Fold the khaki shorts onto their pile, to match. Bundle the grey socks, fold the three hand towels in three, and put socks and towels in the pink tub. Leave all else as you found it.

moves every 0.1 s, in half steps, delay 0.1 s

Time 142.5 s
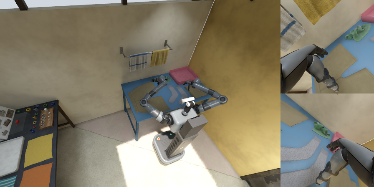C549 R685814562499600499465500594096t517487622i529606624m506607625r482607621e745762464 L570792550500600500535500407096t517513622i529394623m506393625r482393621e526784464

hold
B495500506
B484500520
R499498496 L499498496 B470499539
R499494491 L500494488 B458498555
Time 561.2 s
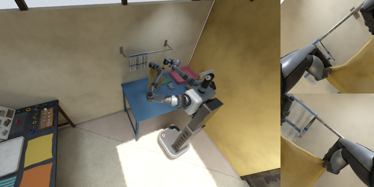C549 R593745606470585544452447570000t516530622i523543622m506541621r487547621e687774546 L550745582480585549533553422000t516469622i523457622m506457622r487453621e541747458

R492506505 L492504505
hold
R502498499
hold
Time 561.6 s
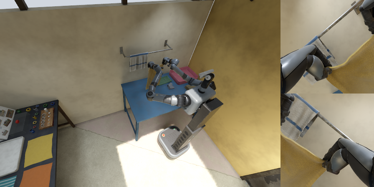C549 R591747608471586541450450571000t516530622i523543622m506541621r487547621e685772546 L547747584480586547533551421000t516469622i523457622m506457622r487453621e542747459

hold
hold
hold
hold
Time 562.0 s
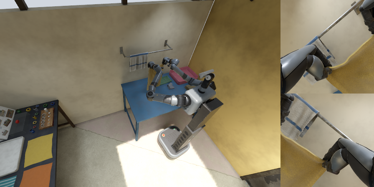C549 R591747608471586542450449571000t516530622i523543622m506541621r487547621e685772546 L547747584480586547533551421000t516469622i523457622m506457622r487453621e542747459

hold
hold
hold
hold
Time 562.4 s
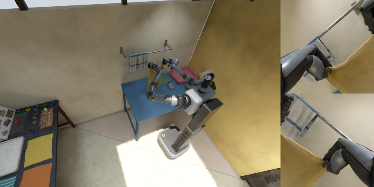C549 R591747608471586542450449571000t516530622i523543622m506541621r487547621e685772546 L547747584480586547533551421000t516469622i523457622m506457622r487453621e542747459

hold
hold
hold
hold
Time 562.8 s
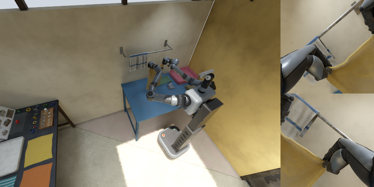C549 R591747608471586542450449571000t516530622i523543622m506541621r487547621e685772546 L547747584480586547533551421000t516469622i523457622m506457622r487453621e542747459

hold
hold
hold
hold
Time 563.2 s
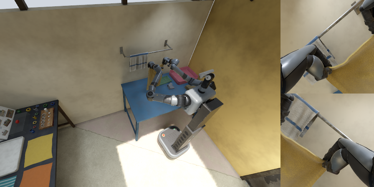C549 R591747608471586542450449571000t516530622i523543622m506541621r487547621e685772546 L547747584480586547533551421000t516469622i523457622m506457622r487453621e542747459

hold
hold
hold
hold
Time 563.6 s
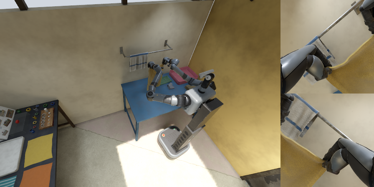C549 R591747608471586542450449571000t516530622i523543622m506541621r487547621e685772546 L547747584480586547533551421000t516469622i523457622m506457622r487453621e542747459

hold
hold
hold
hold
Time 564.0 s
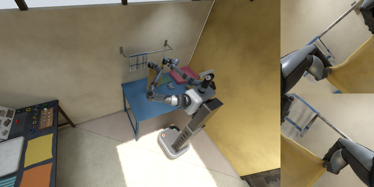C549 R591747608471586542450449571000t516530622i523543622m506541621r487547621e685772546 L547747584480586547533551421000t516469622i523457622m506457622r487453621e542747459

hold
hold
hold
hold
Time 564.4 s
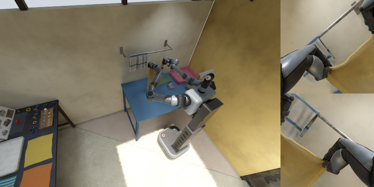C549 R591747608471586542450449571000t516530622i523543622m506541621r487547621e685772546 L547747584480586547533551421000t516469622i523457622m506457622r487453621e542747459

hold
hold
hold
hold
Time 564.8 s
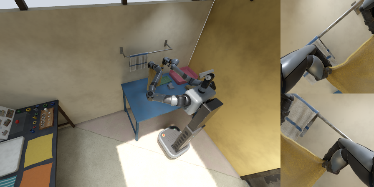C549 R591747608471586542450449571000t516530622i523543622m506541621r487547621e685772546 L547747584480586547533551421000t516469622i523457622m506457622r487453621e542747459

hold
R501510497497500499500 L502510499497500499500
R502522496 L502522496
R505532492498500497500 L505532492497500499500
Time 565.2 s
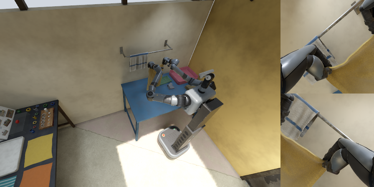C549 R591748608471587541450450571000t516530622i523543622m506541621r487547621e685772546 L547748584480587546534550420000t516469622i523457622m506457622r487453621e542747459

R507534486496500498500 L508534487496500498500e497506488
R512530475495500496500 L514530477493500497500
R519526466495500496500 L519526466493500497500
R523520461495500496500 L522520460493500497500
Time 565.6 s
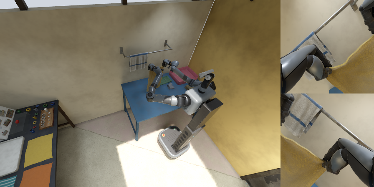C549 R593755605473588539449453572000t516530622i523543622m506541621r487547621e687776544 L549755581481588543534547419000t516469622i523457622m506457622r487453621e541749456

R523520459494500494500 L522520457493500497500
R520522461494500494500 L523522461493500497500
R518526465495500496500 L520526465493500497500
R519528466493500497500 L517526467494500499500
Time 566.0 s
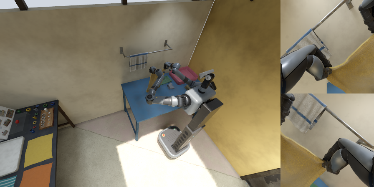C549 R598760596476590535448457574000t516530622i523543622m506541621r487547621e691781540 L554760572483590539535543417000t516469622i523457622m506457622r487453621e540751450

R519528466493500497500e518516488 L517526467494500499500
R516528466495500496500 L519528466493500497500
R517528467495500496500 L520528468493500497500
R518530469495500496500 L518528469493500497500e496502476
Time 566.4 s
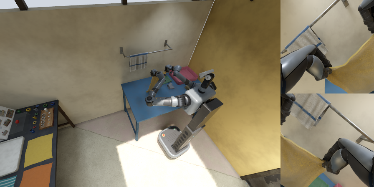C549 R601766589478592532447461576000t516530622i523543622m506541621r487547621e695786537 L558766565485592536536539415000t516469622i523457622m506457622r487453621e539752445

R518530469495500496500 L517530467493500497500e497500478
R517532467494500494500 L516532470493500497500e497502478
R515532469494500494500 L516532470494500499500
R516532470495500496500 L516532470494500499500
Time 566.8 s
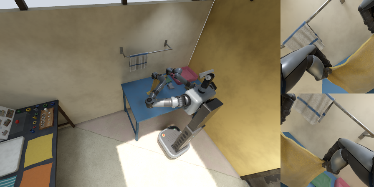C549 R606773582480594528446466577000t516530622i523543622m506541621r487547621e699790533 L562773558487594531537534413000t516469622i523457622m506457622r487453621e539753440

R516532473495500496500 L516534470493500497500
R512528478 L514526477
R508520483496500498500 L509520485496500498500
R505510492 L505510492
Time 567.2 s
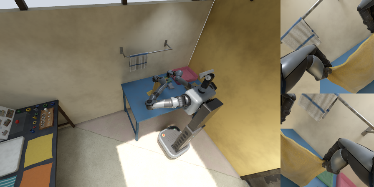C549 R609780576483595525445469578000t516530622i523543622m506541621r487547621e702794529 L566779551488595528537531412000t516469622i523457622m506457622r487453621e539755436

hold
R500500500 L500500500
hold
hold
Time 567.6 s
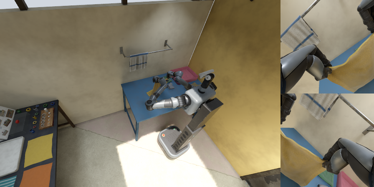C549 R609781575483596524445471578000t516530622i523543622m506541621r487547621e703794528 L566781550489596527537529412000t516469622i523457622m506457622r487453621e539755435

hold
hold
hold
hold
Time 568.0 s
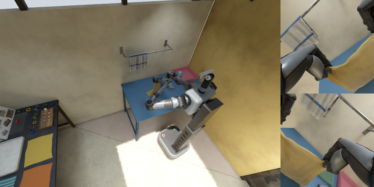C549 R609781575483596524445471578000t516530622i523543622m506541621r487547621e703794528 L566781550489596527537529412000t516469622i523457622m506457622r487453621e539755435

hold
hold
hold
hold
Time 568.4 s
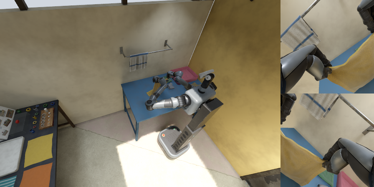C549 R609781575483596524445471578000t516530622i523543622m506541621r487547621e703794528 L566781550489596527537529412000t516469622i523457622m506457622r487453621e539755435

hold
hold
hold
hold
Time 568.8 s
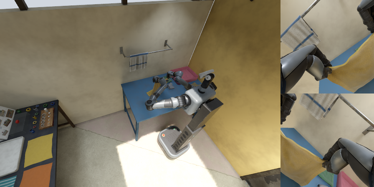C549 R609781575483596524445471578000t516530622i523543622m506541621r487547621e703794528 L566781550489596527537529412000t516469622i523457622m506457622r487453621e539755435

hold
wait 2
R505508492 L505508492
R510518482497500499500 L508518483497500499500
R513528472496500498500 L512528471494500499500
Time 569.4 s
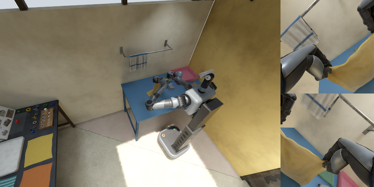C549 R610782574483596524445471578000t516530622i523543622m506541621r487547621e704795528 L567782549489596527537529412000t516469622i523457622m506457622r487453621e539755435

R519536466495500496500 L515536464494500499500
R519540464494500494500 L516540463493500497500
R519540464494500494500 L516540463493500497500
R518540465495500496500 L516540463493500497500e502498477
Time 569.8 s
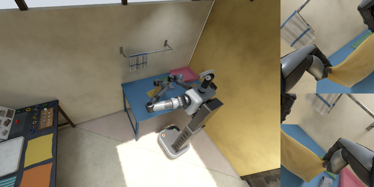C549 R614790566486597520444476580000t516530622i523543622m506541621r487547621e708798522 L570790542490597522538524411000t516469622i523457622m506457622r487453621e540757430

R519540464493500497500 L516540463493500497500
R520540465492500495500e528508477 L516540463493500497500
R519542464494500494500e529506479 L516542463493500497500
R518542465494500494500 L518542465492500498500
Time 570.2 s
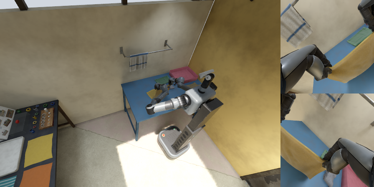C549 R618799558489598516444481581000t516530622i523543622m506541621r487547621e714801517 L574799533492598518538520410000t516469622i523457622m506457622r487453621e541757424

R519540466495500496500 L518542465492500498500
R519542466495500496500 L516540466493500497500
R520542465492500495500 L518542465493500497500
R519542464492500495500 L518542462493500497500
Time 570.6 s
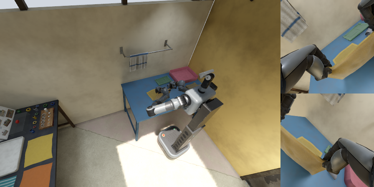C549 R622809550492599512443486581000t516530622i523543622m506542621r487547621e720802511 L578808525494599513538514409000t516469622i523457622m506457622r487453621e542759420

R521542463495500496500 L520542461493500497500
R523542459495500496500 L522542460493500497500
R524542456494500494500 L522542457493500497500
R524544456494500494500 L522542457493500497500
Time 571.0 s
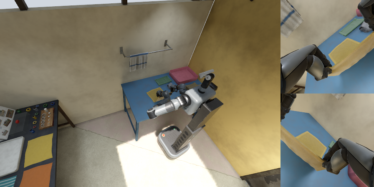C549 R627818541495600507443491582000t516530622i523543622m506542621r487547621e727803504 L583818517496600508539509408000t516469622i523457622m506457622r487453621e544762415

R523544461492500495500 L522542460492500498500e506506484
R520544468493500497500 L519544466491500497500
R515542476495500496500e523494487 L514544477492500495500
R508544487494500494500 L507544488493500497500
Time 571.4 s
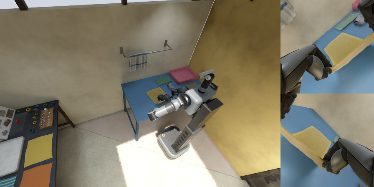C549 R632827533498600503443497582000t516530622i523543622m506542621r487547621e733803497 L587827508499600503539503408000t516469622i523457622m506457622r487453621e546764411

R499544503492498495500 L499544503492500498500
R488542522491500494500 L487542520491500497500
R480538539491500494500 L479540537491500497500
R476534547492500495500 L475534545492500495500
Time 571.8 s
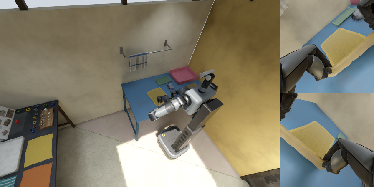C549 R631837535503600497443504582000t516530622i523543622m506542621r487547621e732803498 L586837510501600496539496408000t516469622i523457622m506457622r487453621e548768413

R474528548492500495500 L474528548492500495500
R475522550492500495500 L472522549493500497500
R475520550493500497500 L472520549493500497500e496506548
R474524548495500496500 L474524548493500497500
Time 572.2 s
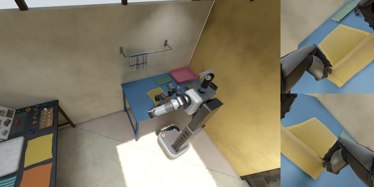C549 R625843545506599491443511582000t516530622i523543622m506542621r487547621e724804504 L581843520504599491539490408000t516469622i523457622m506457622r487453621e548772422

R476528547495500496500 L475528545492500498500
R478530543492500495500 L477532541491500497500
R478534540492500495500 L477534539492500495500
R480538539492500495500 L479538537492500495500
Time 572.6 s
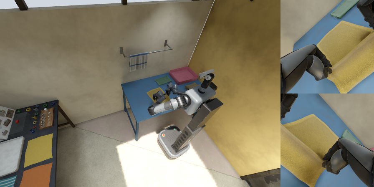C549 R620850554510598486444518581000t516530622i523543622m506542621r487547621e716803510 L575850530507598484539483409000t516469622i523457622m506457622r487453621e548774432

R481540536492500495500 L481540534492500498500
R486534530495500496500 L484536527493500497500
R491526520496500498500 L489526519494500499500
R497514509 L494512509
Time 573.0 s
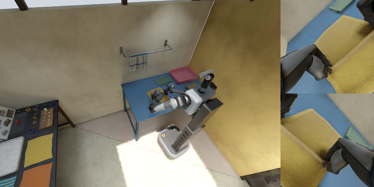C549 R616858561513597481444524580000t516530622i523543622m506542621r487547621e708802515 L571858537510597478538476411000t516469622i523457622m506457622r487453621e551777441

hold
hold
hold
hold
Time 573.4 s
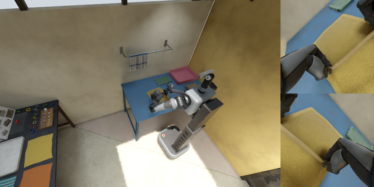C549 R616859562514597480444524580000t516530622i523543622m506542621r487547621e706801516 L571859537509597478538476411000t516469622i523457622m506457622r487453621e552778443

hold
R499500503504500502500t504528488i499486492m500498498r500503500 L498500501506500501500t505470487i499513492m500504497r500497500
R498498504508500505500t502513496i501505501m500512502r499508500 L499500503508500502500t503486496i500496500m500490501r499492500
R498498504508500505500t501495501i502524503m500525504r498523501 L498500504507500503500t501506501i502474504m500475503r498474502
